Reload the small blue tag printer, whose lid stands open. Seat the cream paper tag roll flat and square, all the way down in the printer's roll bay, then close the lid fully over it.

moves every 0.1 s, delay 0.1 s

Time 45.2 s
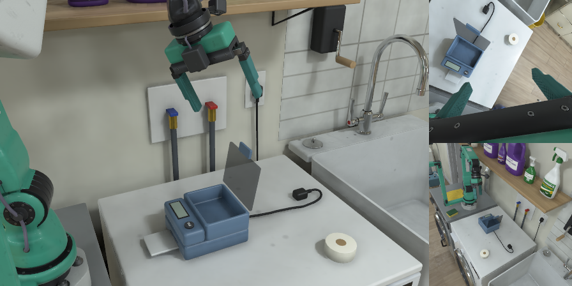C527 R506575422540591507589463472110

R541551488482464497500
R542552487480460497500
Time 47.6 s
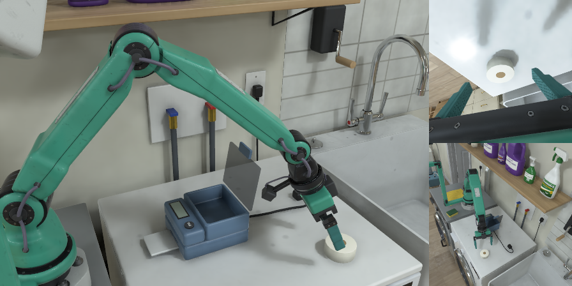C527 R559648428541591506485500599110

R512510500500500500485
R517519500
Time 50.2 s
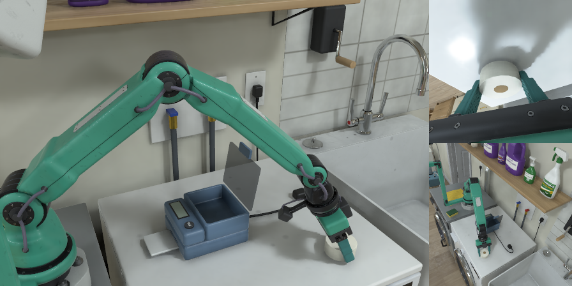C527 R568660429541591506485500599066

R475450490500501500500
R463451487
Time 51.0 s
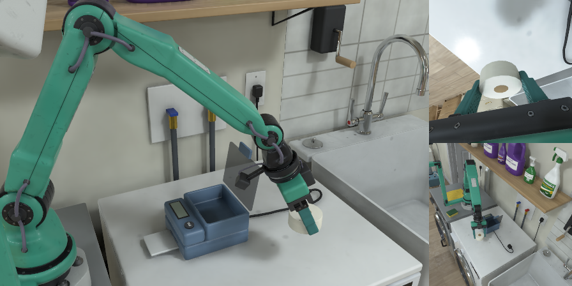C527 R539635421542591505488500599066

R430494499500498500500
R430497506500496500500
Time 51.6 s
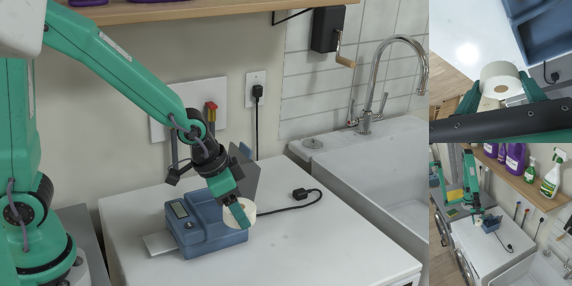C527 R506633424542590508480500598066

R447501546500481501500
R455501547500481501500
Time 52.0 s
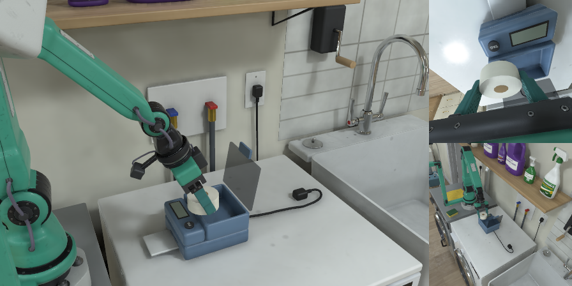C527 R489633437539591516461501592066

R485500522
R492500512501496500500
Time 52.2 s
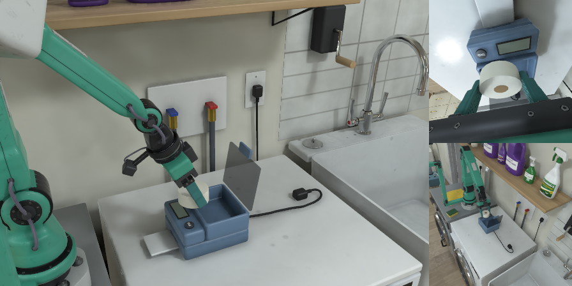C527 R486633441538591518456501590066

hold
hold
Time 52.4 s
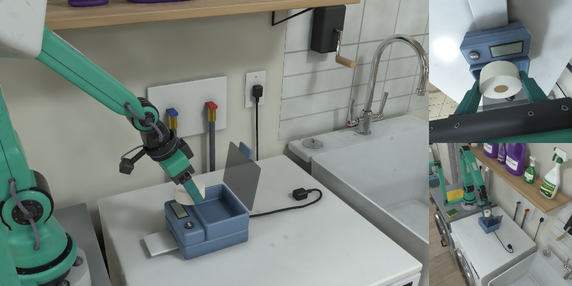C527 R484633444537591520453500588066

R500500501
hold
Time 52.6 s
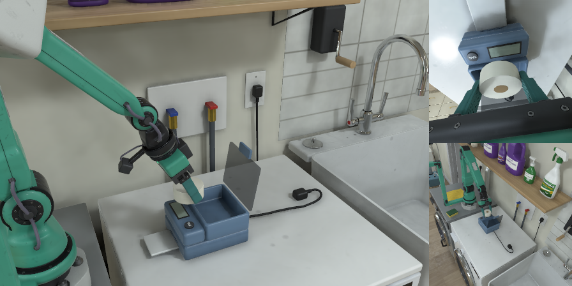C527 R484633444537591520453500588066

R505500502
R512501505
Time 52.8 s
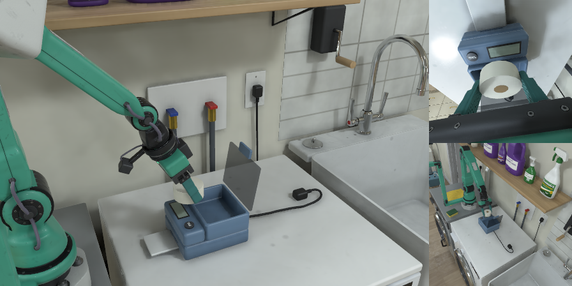C527 R484633444537591520453500588066

R522503508500501500500
R529506511
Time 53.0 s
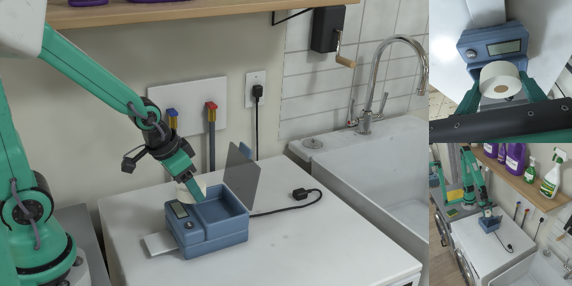C527 R487634445537591520453500588066

R532512511500502500500
R529518511
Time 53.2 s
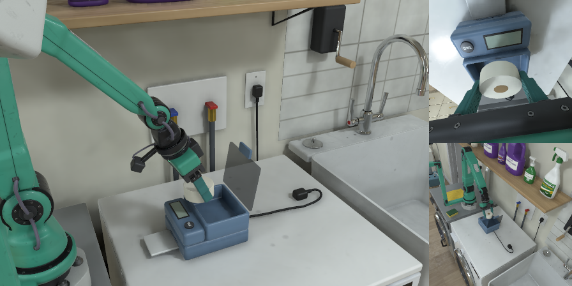C527 R491635447537591519454500589066

R522523508
R514526505
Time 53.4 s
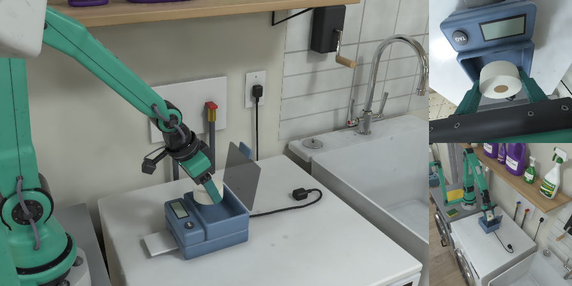C527 R496638448537591519454500589066

R508526503
R503524501
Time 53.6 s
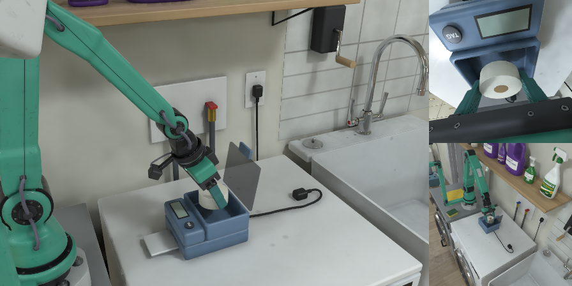C527 R498643449537591519455500589066

R501521500
R500518500
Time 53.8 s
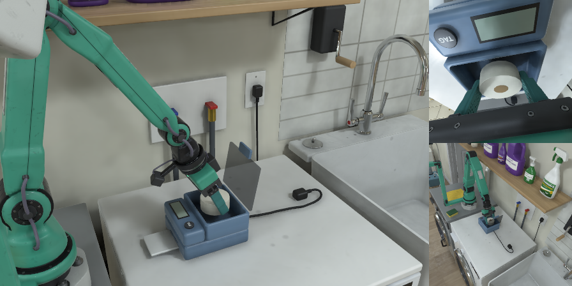C527 R499647450537591519454500589066

R500514500
R500511500
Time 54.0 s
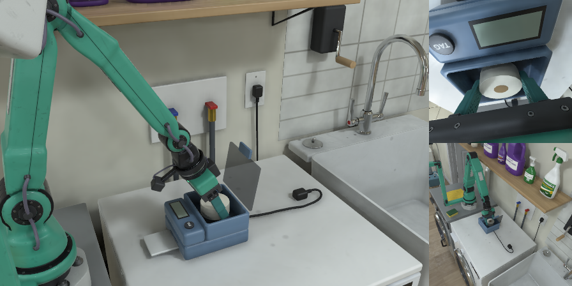C527 R499649450538591519455500589066

R500508500
hold
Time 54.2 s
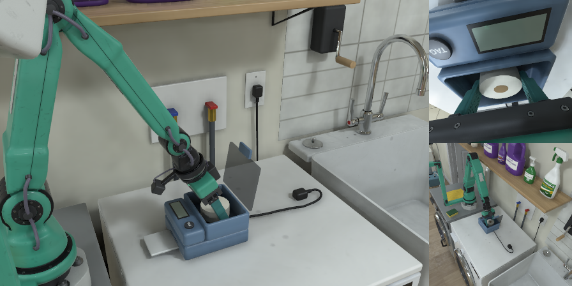C527 R499651450538591519455500589066

hold
hold
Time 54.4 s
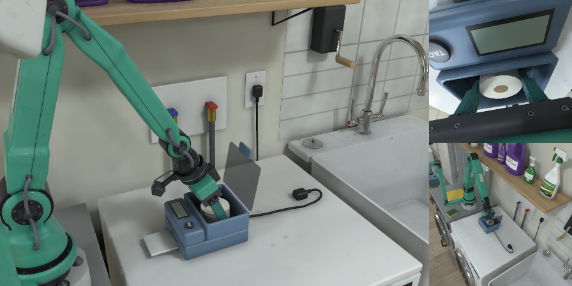C527 R499652450537591519455500589066

hold
R500501499500500500511
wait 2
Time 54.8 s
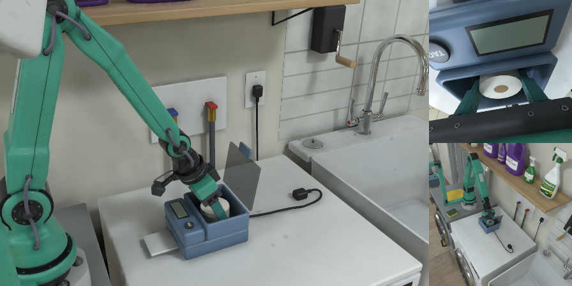C527 R499652450537591519455500589072

hold
R500496500
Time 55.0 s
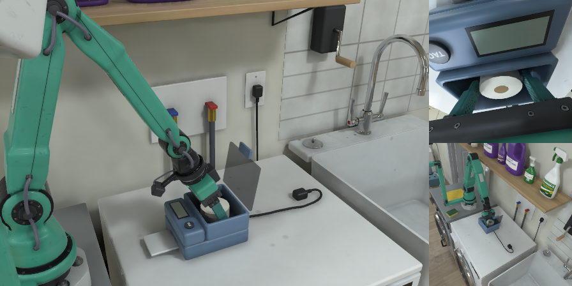C527 R499652449537591519455500589077

R500489500
R501476500
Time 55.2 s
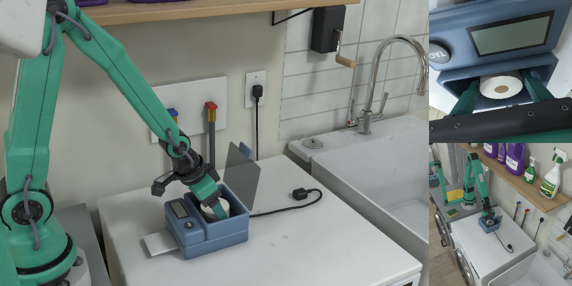C527 R499651449537591519455500589077

R501463501
R503451501500500501500
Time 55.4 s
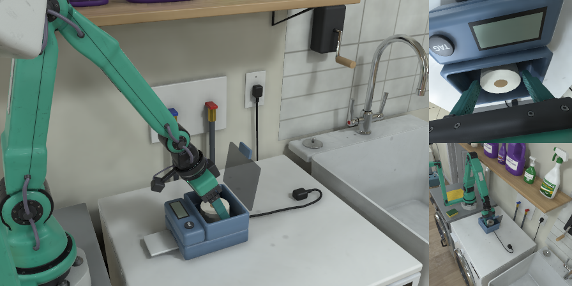C527 R499646449538591519455500589077

R504443502500501502500
R508440503499502503500
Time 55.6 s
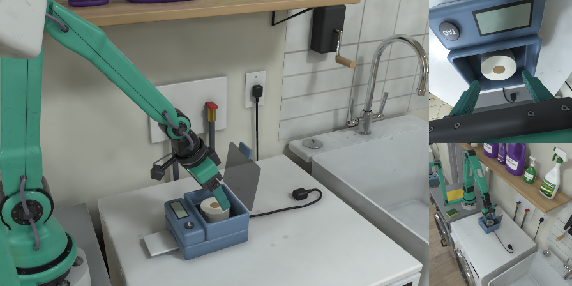C527 R499637450537591519455500589077

R512439505499503505500
R519444507498503505500
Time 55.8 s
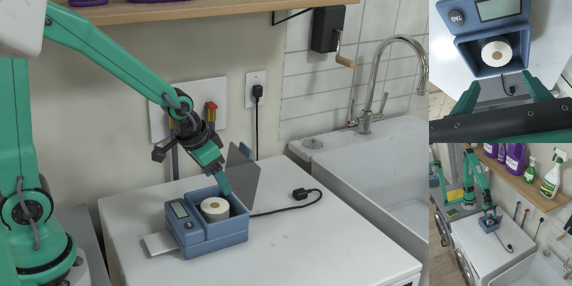C527 R501627450535592518456499590077

R526451511498503505500
R531465513499502504500
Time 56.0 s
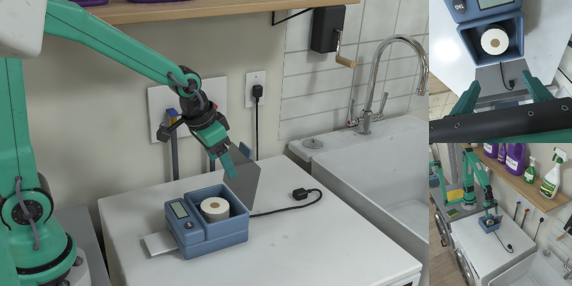C527 R505618452533593516458499591077

R532479514499502503500
R529491513
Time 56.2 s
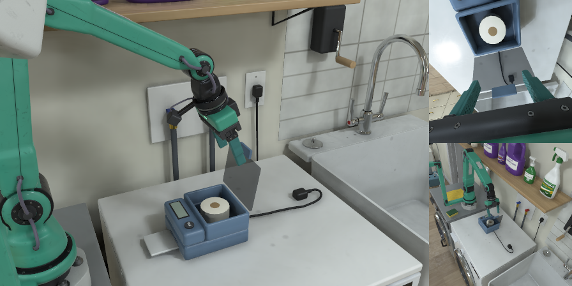C527 R510613454531594515459499591077

R525499511
R518502507
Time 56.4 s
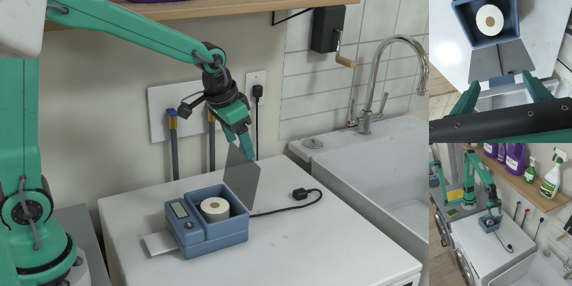C527 R514613456530594515459499591077

R510502504
hold
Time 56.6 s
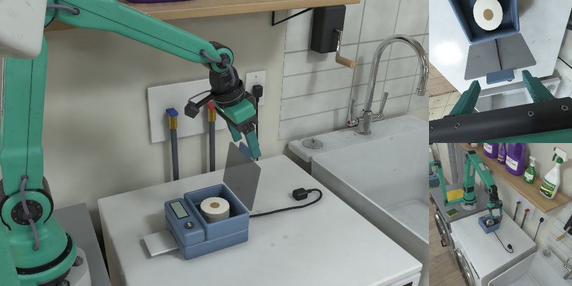C527 R517613457530594515459499591077

hold
hold
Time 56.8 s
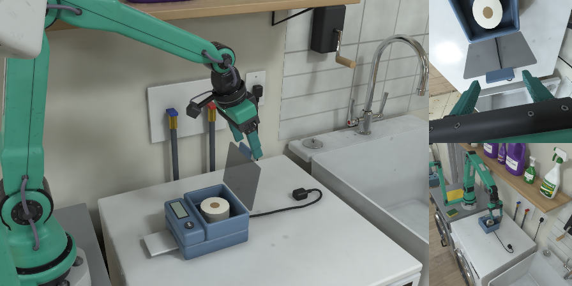C527 R517613457530594515459499591077

R500499500500500499479
R500499500501500499470
hold
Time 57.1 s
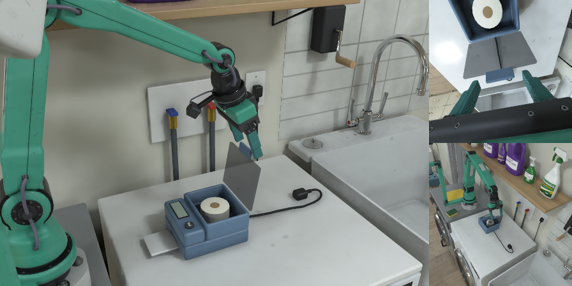C527 R517613457531594515459499591077

R500500501500500499500
hold
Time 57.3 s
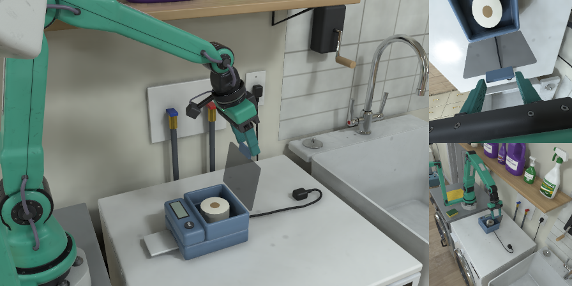C527 R517613457531594515459499591050

R499500500500499500496
R493499497
R484498493
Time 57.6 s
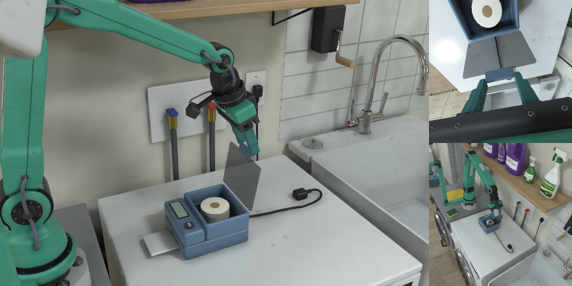C527 R517613457531594516459499591050

R472499488
R463501484
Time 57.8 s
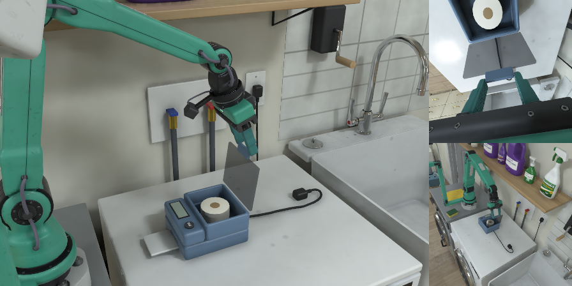C527 R514612456532594516458499591050

R458507483
R457512483
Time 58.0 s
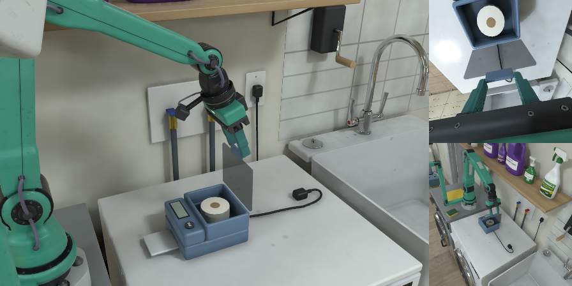C527 R508613453532593516458499591050

R458518484
R459524485
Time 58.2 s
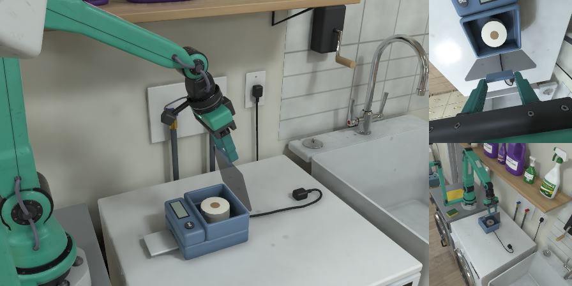C527 R503614451532593516458499591050

R463529486
R466533487
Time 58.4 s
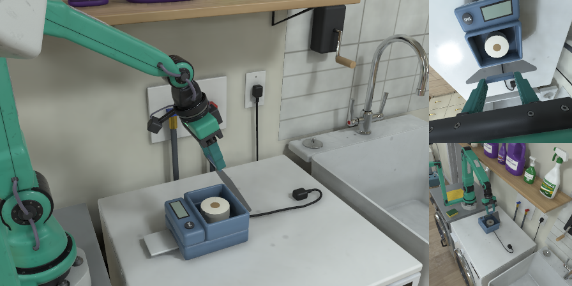C527 R495619447532594516459498591050

R471537489
R476539491
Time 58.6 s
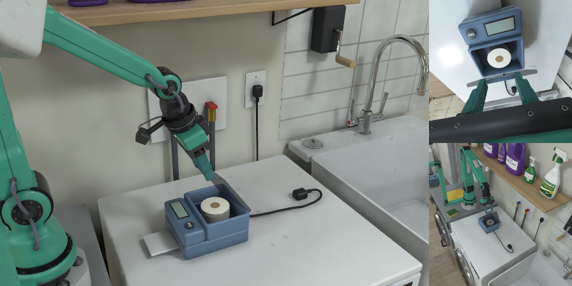C527 R491623445532594516459498591050

R482539494
R487537497
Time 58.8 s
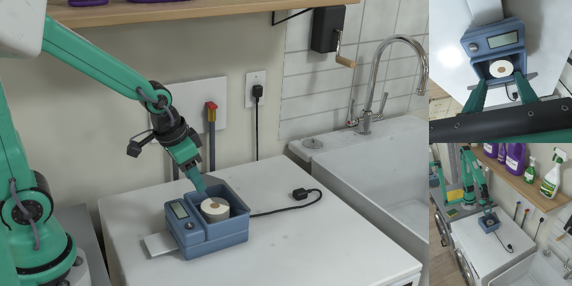C527 R486631443532594516458499591050

R492532499
R495525500500501500507
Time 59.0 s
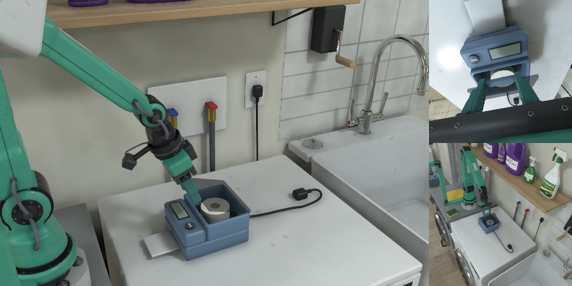C527 R484637442531594516458499591050

R497517501500501501505
R499511502
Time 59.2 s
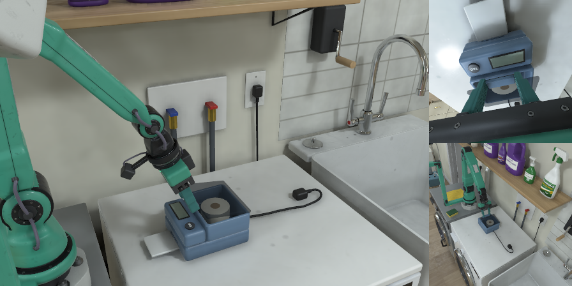C527 R483641442532593516458499591050

R499507502
R499505502
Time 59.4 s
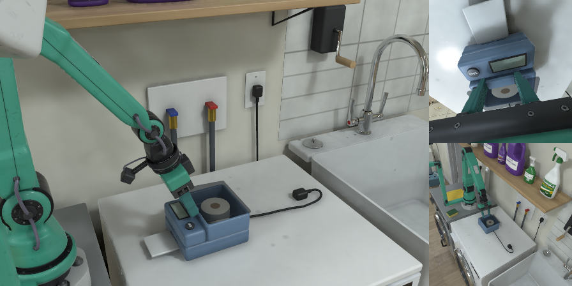C527 R483642442531594516458498591050

hold
R499503502
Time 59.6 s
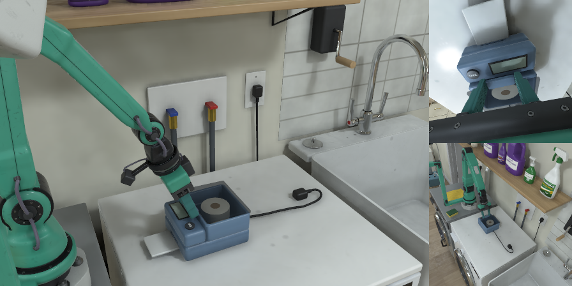C527 R483643442531594516458498591050

hold
R500502502500500500500
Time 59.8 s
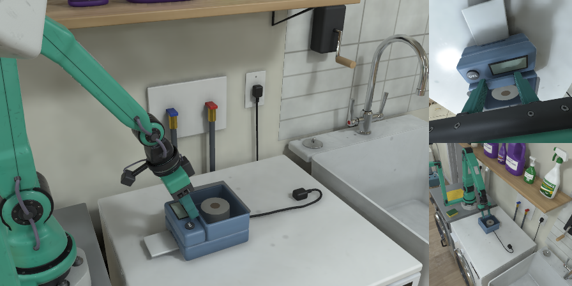C527 R483644442531594516459498591050

R500502502
hold
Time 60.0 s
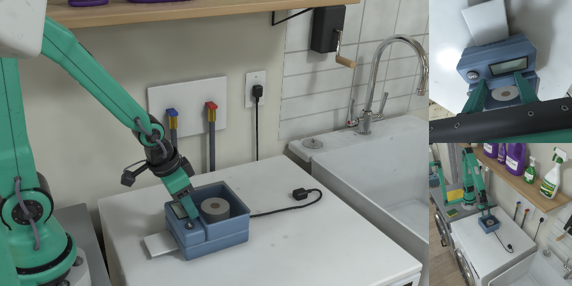C527 R483644442531594516459498591050

hold
hold
